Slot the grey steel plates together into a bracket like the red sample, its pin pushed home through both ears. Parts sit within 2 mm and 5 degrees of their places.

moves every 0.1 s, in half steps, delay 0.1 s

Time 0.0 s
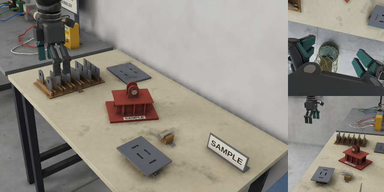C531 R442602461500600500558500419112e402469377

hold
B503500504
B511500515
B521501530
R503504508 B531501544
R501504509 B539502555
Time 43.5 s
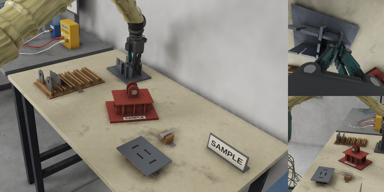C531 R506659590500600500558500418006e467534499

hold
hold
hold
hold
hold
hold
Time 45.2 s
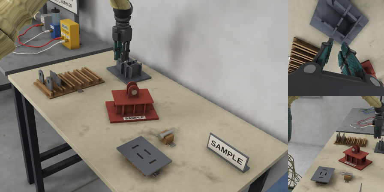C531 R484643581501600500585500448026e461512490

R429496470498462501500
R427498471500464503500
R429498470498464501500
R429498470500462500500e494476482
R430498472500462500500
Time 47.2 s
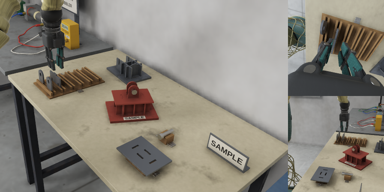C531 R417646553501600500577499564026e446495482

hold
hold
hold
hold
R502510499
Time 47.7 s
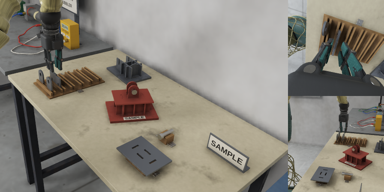C531 R417647553500600500577500564026e446496483

R502520496
R502534496
R502544499
R500544500
R498536501500498500500
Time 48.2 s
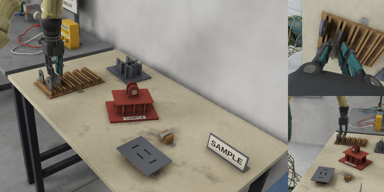C531 R417656552500600500577500564026e445500488

R499524498
R500516497
R500506500
hold
R500500500500500500474
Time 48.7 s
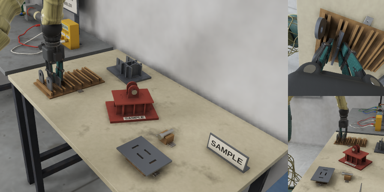C531 R417660552500600500576500565026e444503490

R500500500
hold
hold
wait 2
R500498500500500500510
R500498500500500500508
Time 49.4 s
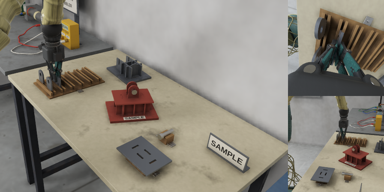C531 R417660552500600500576500565006e444503490

hold
hold
R498500501
R497500502
R495500504500500500486
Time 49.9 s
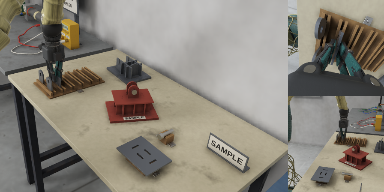C531 R417660552500600500576500565014e444503491

hold
hold
R500500500
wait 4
R500502500
hold
hold
R500486500
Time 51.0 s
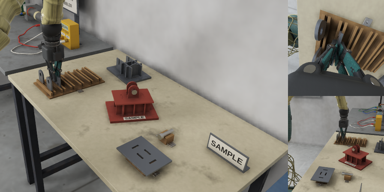C531 R417660553499600500576500565006e444503491

R500468500
R501434502
R507412503500504497500
R526420518500518500500e519466459
R547446535500530500500e527490476
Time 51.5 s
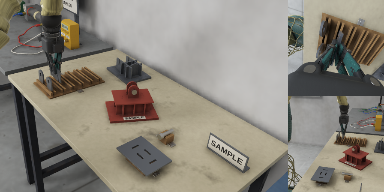C531 R419644554500600500580499561006e446494482

R561470547498538501500
R564482547500540500500
R560486545502538499500
R559488544502538499500
R562492544500540500500
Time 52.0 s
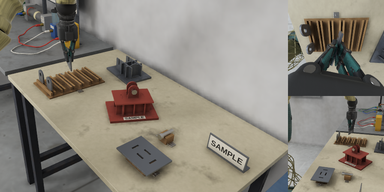C531 R434639565500600500595500532006e450497482

R566494546500540500500
R563494546502538499500
R560492545500538497500
R559492544500538497500
R560494545502538499500e507526520
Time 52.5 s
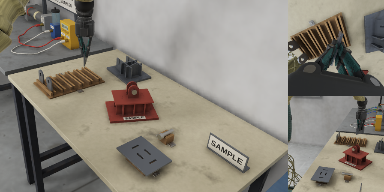C531 R453637579500600500600500492006e451503487

R563494546502538499500e510528520
R562492544502538499500
R560492545502540499500
R560492545500540500500
R560494545500538500500
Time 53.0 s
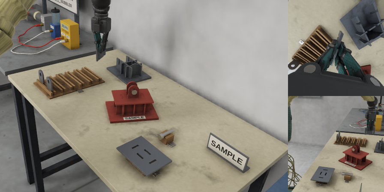C531 R468636590500600500592500460006e453511493

R562496544502538499500
R562496544500538497500
R559498544500538497500
R556502543502536499500
R553506538502532499500
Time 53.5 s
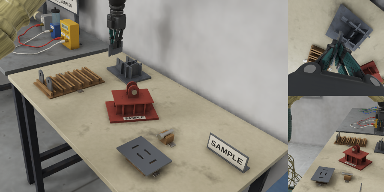C531 R485635602500600499572500430006e455524501

R544512530502526499500
R528520522502520499500
R514520512
R505516504
R500508497
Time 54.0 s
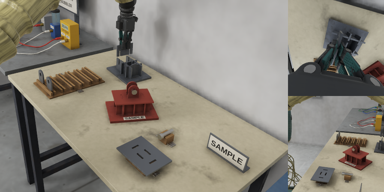C531 R493640608500600500558500419006e456533505

R499502498500502500500
hold
hold
hold
hold
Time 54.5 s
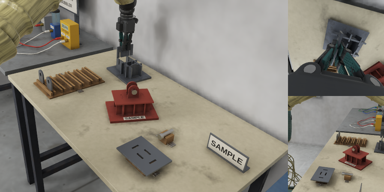C531 R493641608500600500558500418006e456534505

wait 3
R500504497501500502500
R499512496
R498516497503500500500
R497516500
R500518500
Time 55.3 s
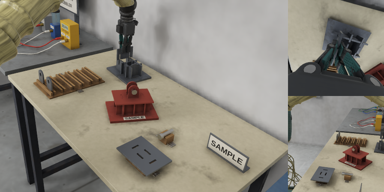C531 R493645608499600502558502418006e457534505

R500524500
R500526500
R499526498
R499520498
R499514498
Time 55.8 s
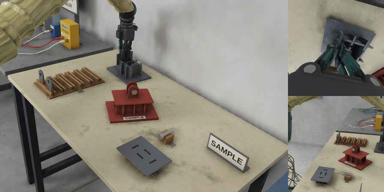C531 R493652608499600502558502418006e457538506

R498506501
hold
hold
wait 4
R499496498
hold
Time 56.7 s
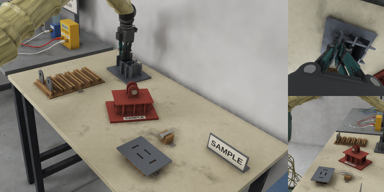C531 R493653608499600502558502418006e457539507

hold
hold
R500506500
R500514500
R499522498
R499524498e510516503
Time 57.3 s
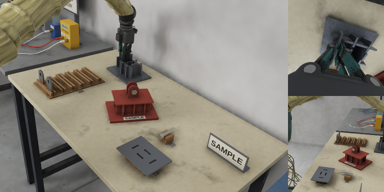C531 R493656608499600501558502418006e458541507

R499520498
R500512500
hold
hold
R497504500500498500514
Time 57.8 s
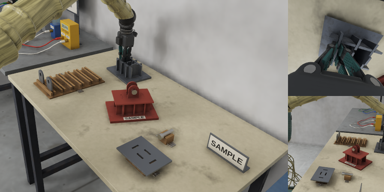C531 R493659608499600501558502418006e459543508

hold
hold
R500498500
hold
hold
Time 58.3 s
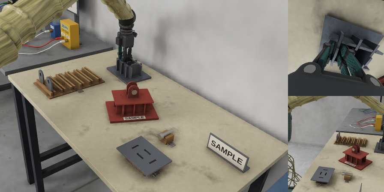C531 R493659608499600501558502419020e459543508

hold
R500484500
R500466500
R499436498
R500414493
R502402476500494500500
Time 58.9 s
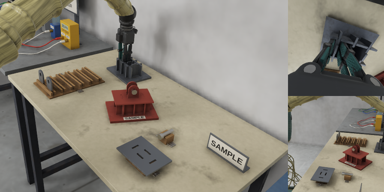C531 R493647607499600502558502419020e458535505

R505408452500486500540
R510428426498480501540
R514450406498476501540
R516472397498472501540
R516486392497470500540e538434420
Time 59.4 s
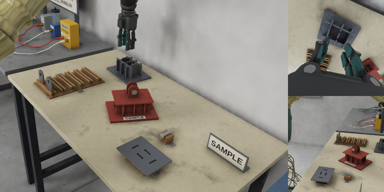C531 R496630587499600502573502431074e462512488

R516494389497470500537
R516498389498470501500
R516500389498470501500
R515500391497470500500
R515500391497470500500
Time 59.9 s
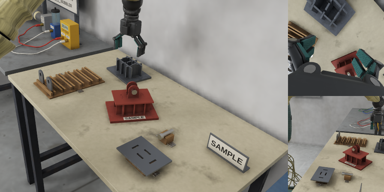C531 R500629558499600501589501454112e472498466

R516500389498470501500
R516500389498470501500
R516500389497470500500e536476410
R515500391497470500500e535480408
R516500389498470501500
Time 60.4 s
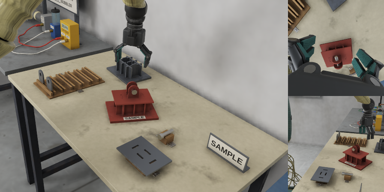C531 R504629528499600501598501481112e481491442

R516500389498470501500
R516500389497470500500
R515500391497470500500
R515500391499470498500
R515498391499470498500e517498394
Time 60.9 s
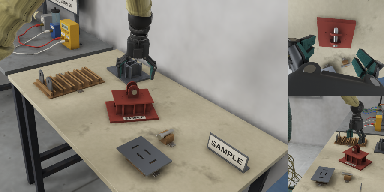C531 R508629502499600501600501507112e487487416

R516498389497470500500
R516500389497470500500
R516500392497472500500
R514500406497476500500
R511500420498478501500e474480457
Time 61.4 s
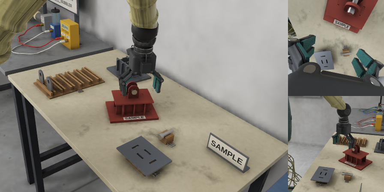C531 R512629473500600501594500534112e489488387

R511502423497478500500e440446516
R512504415497476500500e422432546
R511512403499474498500e433446544
R513530402499474498500e470478517
R515552408499476498500e505504504
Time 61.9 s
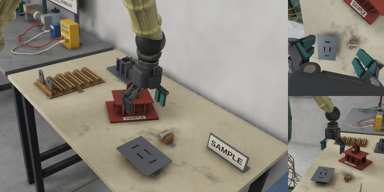C531 R515632449500600501584500554112e475477391

R514572431498482501500e526518528
R507576455497488500500e537526547
R499566478499494498500e538528546
R496552491499496498500e535528539
R498536494e525522531
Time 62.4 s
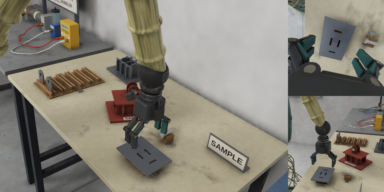C531 R517651435500600500576500565112e485484399

R500524497
R500512500
hold
hold
hold
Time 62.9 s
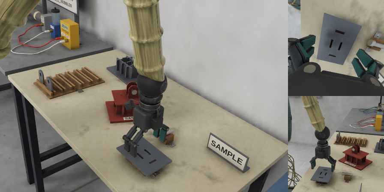C531 R518655435500600500576500565112e487485402

hold
hold
hold
hold
hold
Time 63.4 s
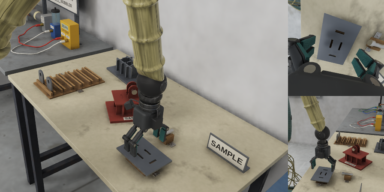C531 R518655435500600500576500565112e486485402

R499510498503500498500
R499520496505500494500
R498532494505500494500
R499538496504500495500
R499534498
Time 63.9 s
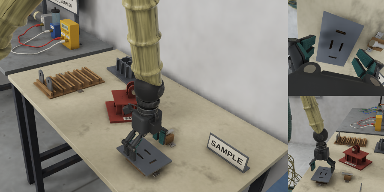C531 R517660434504600503576495565112e489488408

R500522500502500499500
R502510503
R502504503500500500500
R502504503497500502500
R501504502496500505500
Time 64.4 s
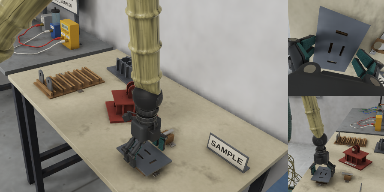C531 R518665434504600503576495565112e492491411

R501504502496500505500
R500504500496500505500
R498506501
R498508501
R497508500
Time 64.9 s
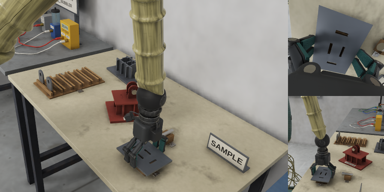C531 R518666434500600500576500565112e494493409

R499506498
hold
hold
R498498501500500500460
R498498501500500500460
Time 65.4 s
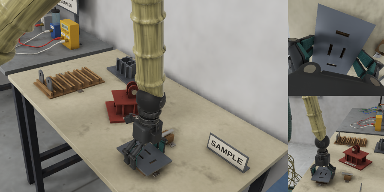C531 R518667434500600501576500565112e495494410

R498500501500500500460
R500500500500500500490
R500500500500500500490
R498500501500500500490
hold
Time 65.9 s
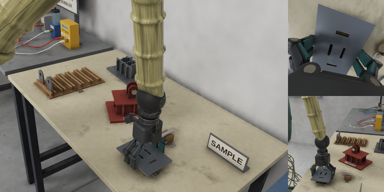C531 R518667434500600501576500565109e495494410

hold
hold
hold
R500484500
R500464500
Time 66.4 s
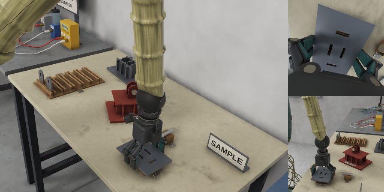C531 R518667434500600500576500565109e494493409

R498432504
R494402512
R491390529
R487396547500502500500
R484416571
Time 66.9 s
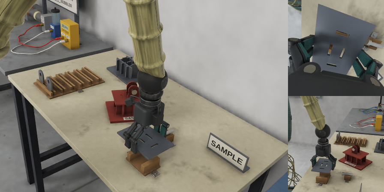C531 R517646438500600501576499565109e480480397

R483436589
R481458603
R480474608500502500500
R477488611
R478494612
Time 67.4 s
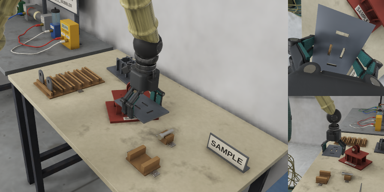C531 R513635463500600499577500563109e474477412

R477496611503502500500
R478494612
R477494611
R477494611
R477496611502502499500
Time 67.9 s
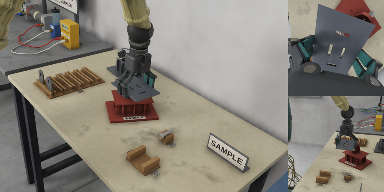C531 R507635493500600499578500562109e473480432

R478494612
R476494614
R478494612503502500500
R477496611
R477496611
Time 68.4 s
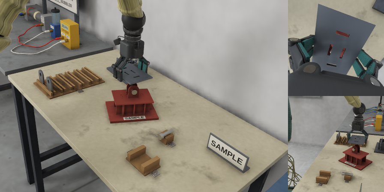C531 R501635523500600499579500561109e469487453

R477494611502502499500
R477494611
R478494612
R478494610503502500500
R478496610
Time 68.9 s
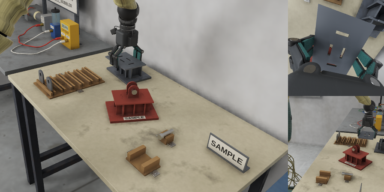C531 R495635553500600499580500560109e464497472

R478498610
R478506610
R478518605502502499500
R481536590
R486548572
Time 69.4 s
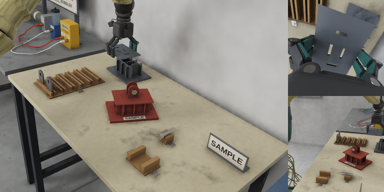C531 R490638581500600499581501558109e460513490

R491552546
R495548524
R499532508
R500516500
R499504498
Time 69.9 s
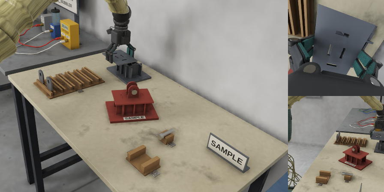C531 R488652591500600500581500558109e459523498

hold
hold
hold
hold
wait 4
R512494506
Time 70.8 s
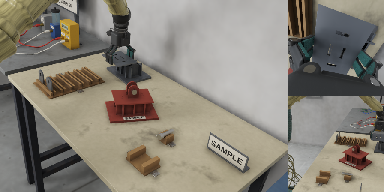C531 R488652591500600500581500558109e459523498

R522496514
R532500521
R536504523
R538502525
R534502523
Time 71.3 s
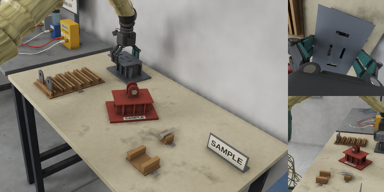C531 R497654596500600500581500558109e463531500

R523504515
R512508506
R502506503
R498502501
R497502500
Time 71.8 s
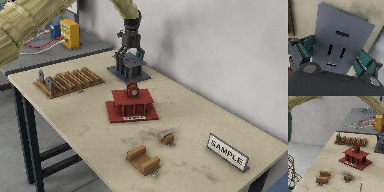C531 R500657598500600500581500558109e465537502

R499502498
R499502498
R500502500
R500498500
hold
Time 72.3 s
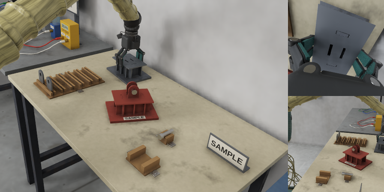C531 R500658598500600500581500558109e465537502

hold
R499502498500500500510
hold
hold
hold
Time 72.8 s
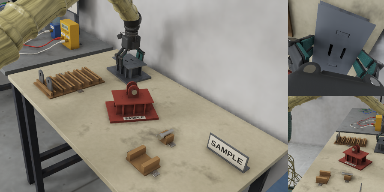C531 R500658598500600501581500558112e465538502

hold
R498486501
R496468498
R477452485
R454446467
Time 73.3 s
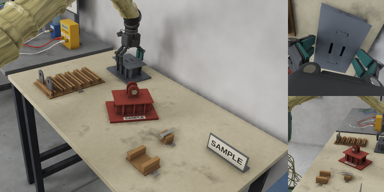C531 R499653597500600501581500558112e464532500

R432452453499498498500
R417468444497498500460
R411482439498498501460
R410488437498498501460
R410488437498496501460
